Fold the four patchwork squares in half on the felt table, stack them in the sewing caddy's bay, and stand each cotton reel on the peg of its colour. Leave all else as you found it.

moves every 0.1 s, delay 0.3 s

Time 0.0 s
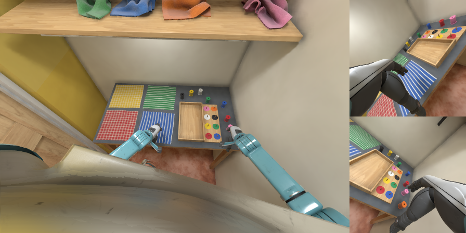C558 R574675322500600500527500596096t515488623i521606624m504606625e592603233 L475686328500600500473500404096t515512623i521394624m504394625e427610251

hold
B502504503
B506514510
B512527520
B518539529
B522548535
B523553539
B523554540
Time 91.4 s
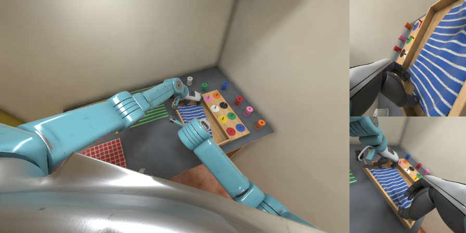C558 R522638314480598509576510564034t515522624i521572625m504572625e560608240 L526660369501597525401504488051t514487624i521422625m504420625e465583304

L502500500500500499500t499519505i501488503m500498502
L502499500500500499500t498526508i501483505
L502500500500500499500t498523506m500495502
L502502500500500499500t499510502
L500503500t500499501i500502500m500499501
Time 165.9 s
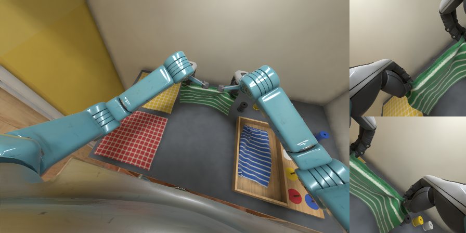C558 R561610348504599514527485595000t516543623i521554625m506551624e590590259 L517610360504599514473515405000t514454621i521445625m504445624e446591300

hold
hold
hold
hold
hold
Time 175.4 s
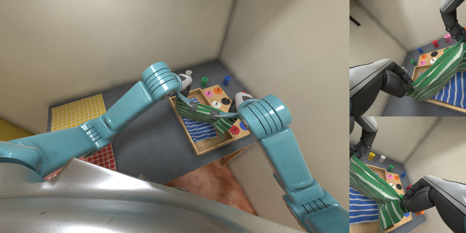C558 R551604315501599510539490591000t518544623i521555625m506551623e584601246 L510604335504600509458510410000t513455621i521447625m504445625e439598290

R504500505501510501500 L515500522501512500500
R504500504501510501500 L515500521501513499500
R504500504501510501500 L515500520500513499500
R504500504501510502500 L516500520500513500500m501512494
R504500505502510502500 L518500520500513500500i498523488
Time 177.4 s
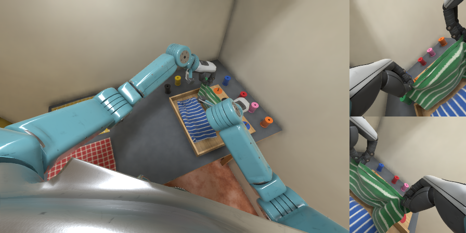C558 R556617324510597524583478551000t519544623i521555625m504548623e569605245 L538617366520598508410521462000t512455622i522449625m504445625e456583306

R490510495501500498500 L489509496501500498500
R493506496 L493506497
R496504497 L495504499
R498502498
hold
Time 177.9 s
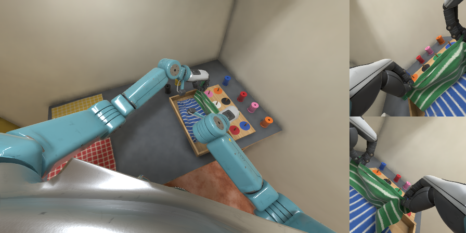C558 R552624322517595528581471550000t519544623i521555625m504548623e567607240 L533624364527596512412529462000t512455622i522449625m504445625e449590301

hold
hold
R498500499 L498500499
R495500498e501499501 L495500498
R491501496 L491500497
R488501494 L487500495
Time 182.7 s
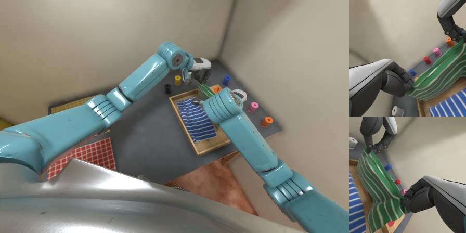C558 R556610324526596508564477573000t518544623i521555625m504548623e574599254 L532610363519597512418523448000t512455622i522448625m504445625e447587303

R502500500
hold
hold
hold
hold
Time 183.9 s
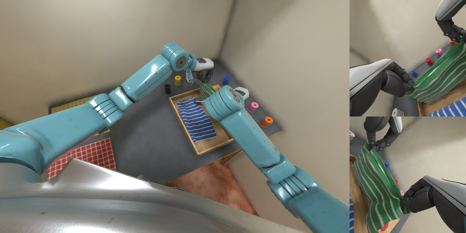C558 R560610326532595506561475575000t518544623i521555625m504548623e576598256 L534610364521597514419525446000t512455622i522448625m504445625e449586304

R500513498501500499500 L498510500501500499500
R498515498 L496511500501500499500
R493514496502501498500 L492512499501501498500
R488513494502502498500 L489512497502502498500
R485512493501503498500 L488512497501503499500
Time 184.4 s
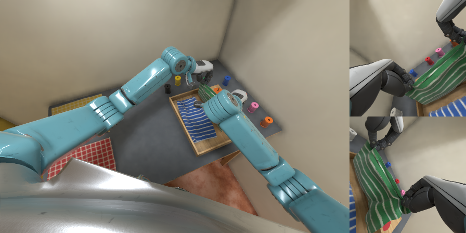C558 R560614326533594506560474575000t518544623i521555625m504548623e576599254 L534613364522596515420526446000t512455622i522448625m504445625e448588302

R485511492501504499500 L488511497501503499500
R485511492501504500500 L489512497500504500500
R486510493501503501500 L489512497500504500500
R486510493500503501500 L489511498500504500500
R486510493500504501500 L489511497500503500500
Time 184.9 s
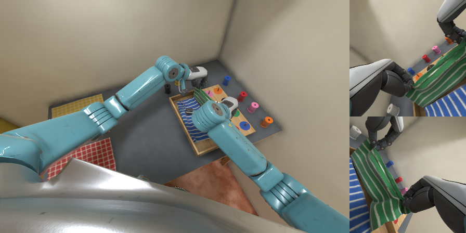C558 R554620323535593508563470572000t518544623i521555625m504548623e571602251 L530619362525596515419530450000t512455622i522449625m504445625e442591299

R485511492501504501500 L489511497500503500500
R486511492501504501500 L490511497500504500500
R486510493501504501500e489501499 L490511497500504501500
R485510493501504501500e490499501 L489512497500504501500
R486511493501504501500 L489512497500503500500
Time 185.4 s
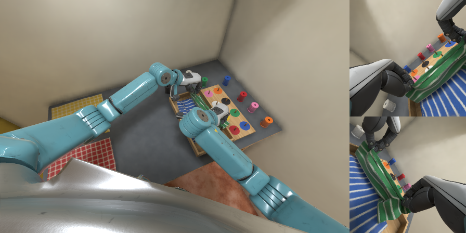C558 R546625320534594507568470567000t518544623i521555625m504548623e564603250 L525625360526595514416530455000t512455622i522449625m504445625e437592298

R486511493501504501500 L489511497500503500500
R487511493501503501500 L489511497
R488511494502503502500e492502497 L489511497500502500500
R489510494502502502500e495501499 L490510497
R492508495502502501500e497500499 L492507498
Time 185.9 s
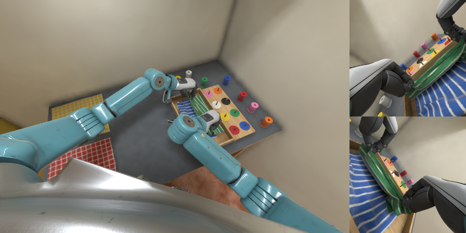C558 R539630316533594506573470562000t518544623i521555625m504548623e558604249 L520631358527595512413530460000t512455622i522449625m504445625e433593296

R495506497501501501500e498500499 L495504498
R497504498e499501499 L496503499
R498502498e500501499
hold
hold
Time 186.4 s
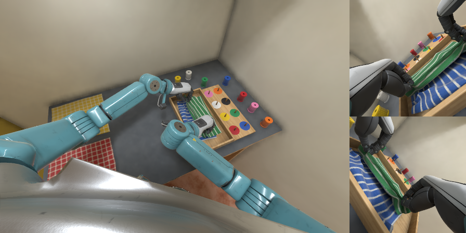C558 R534635314531595508575470558000t519544623i521555625m504548623e555604248 L516635357527595512413530462000t512455622i522449624m504445625e429594294

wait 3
R500501500t502531483 Li497521489
Rt500524488i499480491m501497498 L500501501t506478489i498516492m500510495
R500502499t498508496i499491496m500503500 Lt504493497i499505497m500504498
R500502499501500501500t497493501i501502499m500510502e504500501 L499501501t504508502i500494500m500497500
R500502499501500502500i502500500m499508503e506499501 L498501501500501501500t505508503i502495501m501499500
R500501499501499502500t496487502i502506500m500513503e507499501 Lt505514503i501490501m500494500
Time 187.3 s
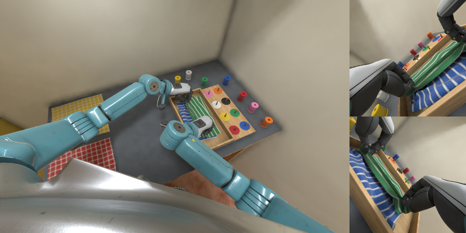C558 R533635314531595508575470559000t518544623i520555625m504548623e555604248 L515635356527595512413530462000t511455622i521448625m504445625e429594294

R500501499501499503500t498493501i501503500m500504501e507500501 L500501499499500502500t502508502i500495501m500497501
R500500500501499506500t499491501i500508500m500507500e511500501 L500501499498500504500t500509500i500493500m500493500
R500499500500498510500t500499500i500502500m500500499 L500499499497500507500t499501500i500499500m500499500
R500499499499497513500t501494500i500506501m500506500 L500498500495500510500t499505500i500495500m500494500
R500499498498497516500t501494500i500506500m500506500 L500498500494500512500t500506500i500494500m500494500
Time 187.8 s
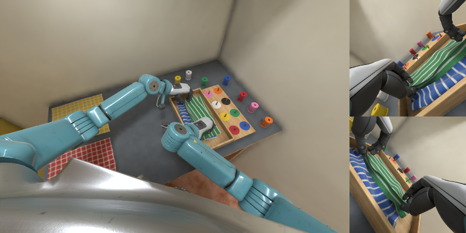C558 R533636314528596510576472559012t515533624i521560625m504561626e558604249 L515636356526596511412528462013t516467625i521439625m504440625e429594294

R498498499498497517500 L498498499494500514500m500494500
R496498498498498517500e510503492 L495498498495500514500
R493497496498498516500 L491497497495500513500
R490497494498498515500t500499500i500501500m500501500 L489497495495500512500m500499500
R485495493500498511500t500498500i500501500m500501500 L486494494496500508500t500501500i500499500m500499500
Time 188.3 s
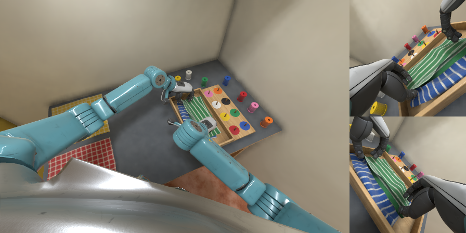C558 R532636313504600509578492563027t515526625i521568625m504568625e564606245 L513636356508600503408509461027t515474625i521432625m504432625e433590300

R482492492502499507500i500501500m500501500 L484491493498500504500m500499500
R484487493502498503500t500497500i500503500m500503500 L482487492t500503500i500497500m500497500
R491485495501497501500t500498500i500502500m500502500 L482485491500498500500t500501500i500498500m500499500
R498484497501494499500t500496500i500504500m500504500 L484484489500495499500t500504500i500496500m500496500
R502484498501492497500t500498500i500501500m500501500 L485485487501491498500t500501500i500499500m500499500
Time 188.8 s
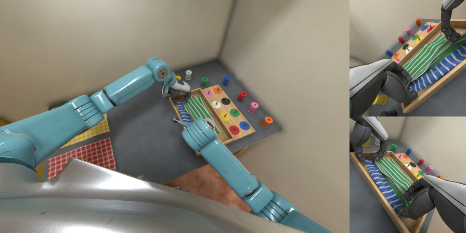C558 R525633310481598508575510565031t515524625i521570625m504570625e564607241 L506633353491600496409490461031t515476625i521430625m504430625e432586303

R505485498500491496500t500496500i500504500m500504500 L486485485502487497500t500505500i500496500m500495500
R506486497500490495500t500499500i500501500m500501500 L487486483502484497500t500501500i500499500m500499500
R507487496501489495500t500495500i500505500m500505500e516495507 L488487482502482497500t500505500i500495500m500495500
R508487496501488494500t500498500i500501500m500501500 L489488481502482497500t500501500i500499500m500499500
R508489497501489495500t500494500i500505500m500505500 L489490481502483497500t500506500i500495500m500495500
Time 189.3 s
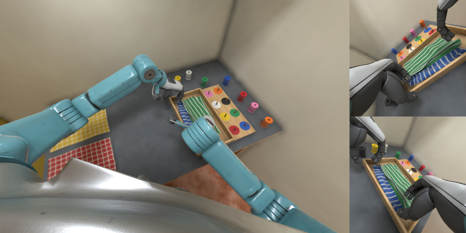C558 R523625308482598507568507573038t515520625i521573625m504573625e566606243 L498625347494600497414493450037t515479625i521427625m504427625e421587298

R507491497501490495500t500499500i500501500m500501500 L489491481502484497500t500501500i500499500m500499500
R507492497501491496500t500495500i500506500m500506500 L489492480502485498500t500506500i500494500m500494500
R507492497501491496500t500499500i500501500m500501500 L489493480502485499500t500501500i500499500m500499500
R507493497500491496500t500494500i500506500m500506500 L490493480502485499500t500506500i500494500m500494500
R507494497500491495500t500498500i500501500m500501500 L490494479502486499500t500501500i500499500m500499500
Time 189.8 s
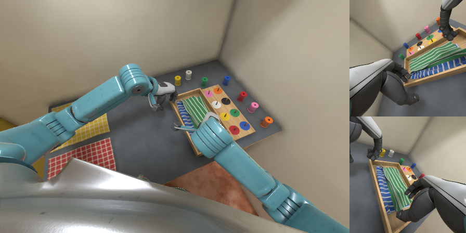C558 R528619306490599507553500585048t515515625i521578625m504578626e573604245 L493619337500600500433500425048t515484625i521422626m504422626e413591290

R507495498501491496500t500494500i500506500m500506500 L491495479502486499500t500506500i500494500m500494500
R507496498501492496500t500498500i500501500m500501500 L492496480502487499500t500502500i500499500m500499500
R507497498500494496500t500495500i500505500m500505500 L494496482501489499500t500506500i500495500m500495500
R505498498500495497500t500498500i500502500m500502500 L494498485501490500500t500502500i500498500m500498500
R504498498500495498500t500496500i500504500m500504500 L495499488501492500500t500504500i500496500m500496500
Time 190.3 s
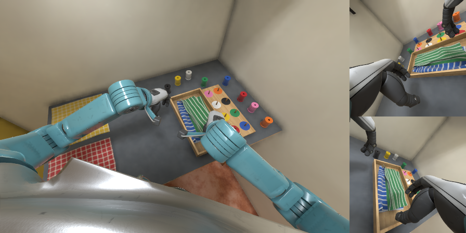C558 R531615305497600507538495592057t515511625i521583625m504583626e580602246 L487615327502600505455505411057t515489625i521417626m504417626e410595282

R504499499501496498500 L497499490501494500500
R503499500 L498499493500496500500t500503500
R502500500500499499500 L499500496
L500501498500499500500
hold
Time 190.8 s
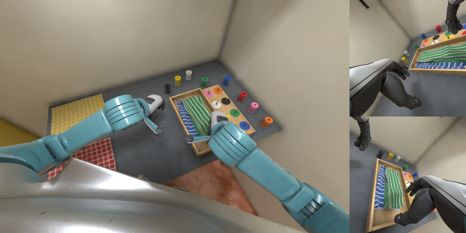C558 R534614304501600507529493596066t515506625i521588625m504588626e584601245 L485614320503600507470508405066t515493625i522412626m504412626e411598276

hold
hold
B500501502
B498503509
B495505520
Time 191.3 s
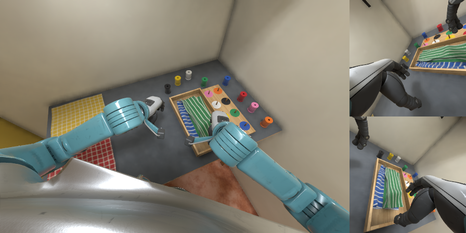C558 R535614304502600508527492596069t515505625i521589625m504589626e585601245 L484614318502600508473508404069t515495625i522411626m504411626e411599276

B493508531
L499499499 B491512541
B489515551
B486516559
B484518566
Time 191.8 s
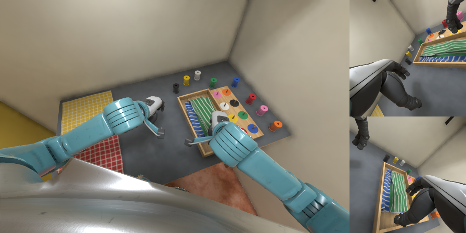C558 R535614304502600508527492596069t515505625i521589625m504589626e586601244 L484614318502600508473508404069t515495625i522411626m504411626e413599277

B483520571
B482521575
B482521578
B482521579
B481521578
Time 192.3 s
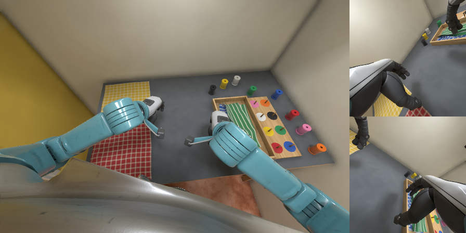C558 R535614304502600508527492596069t515505625i521589625m504589626e587601243 L484614318503600508473508404069t515495625i522411626m504411626e414599279

B482520576
B483519572
B484518567
B486517560
B488515552
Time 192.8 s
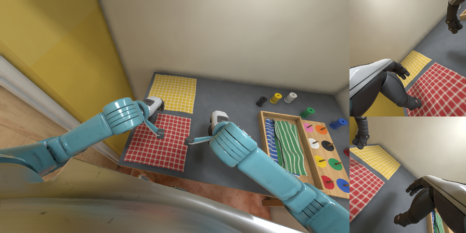C558 R535614304502600508527492596069t515505625i521589625m504589626e587601244 L484614318503600508473508404069t515495625i522411626m504411626e415599279

B491512543
B493509533
B495506522
B497503511
hold
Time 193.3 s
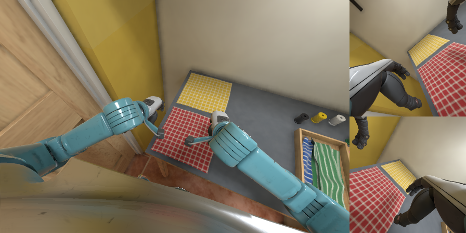C558 R535614304502600508527492596069t515505625i521589625m504589626e585601246 L484614318503600508473508404069t515495625i522411626m504411626e412599276

hold
R500500500
hold
hold
hold
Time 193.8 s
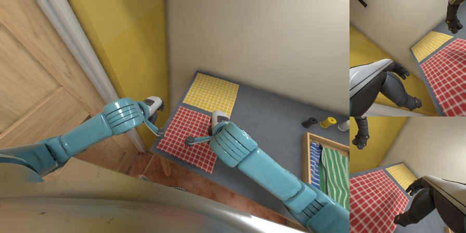C558 R535614304502600508527492596069t515505625i521589625m504589626e585601245 L484614318502600508473508404069t515496625i522411626m504411626e411599276

Rt501499500i500501500m500501500 L501500500t500502500i500498500m500498500
R502502498499501500500t501495500i500505500m500505500 L504502500499501500500t500505500i500495500m500495500
R504504496499503500500t500497500i500503500m500503500 L508504500499503500500t500504500i500496500m500496500
R506506495499504501500t500492500i500507500m500507500 L510506500499504501500t500507500i500493500m500493500
R505508495499503501500t500497500i500503500m500503500 L509508500499504501500t501504500i500496500m500496500
R505510495499503500500t500492500i500508500m500508500 L509510500499503500500t501507500i500493500m500493500
